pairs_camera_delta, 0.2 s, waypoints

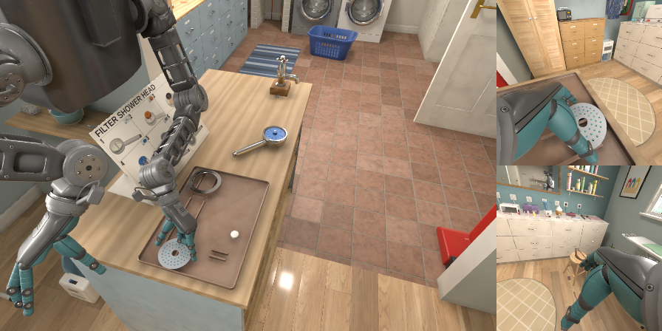R -321 213 524, 20 90 38, -79 38 -48, 96, tips 15 -12 123, 21 106 124, 4 106 125, -13 107 122. L -205 239 846, -24 92 31, -93 -31 20, 72, tips 15 12 123, 15 -106 124, 6 -43 74, -10 -40 66. Base. Camera 784, 0 -72 -69

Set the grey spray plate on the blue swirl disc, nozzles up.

L: position x=+0 y=+7 z=+6 rotation rx=-0.9 ry=+0.2 rz=+0.2 grip=-1 thumb thumb_x=+0 thumb_y=+0 thumb_z=+0 index index_x=+0 index_y=+0 index_z=+0 middle middle_x=+0 middle_y=+0 middle_z=-1 ring ring_x=+0 ring_y=+0 ring_z=-1 | base forward=+0 left=-1 turn_left=+0.0
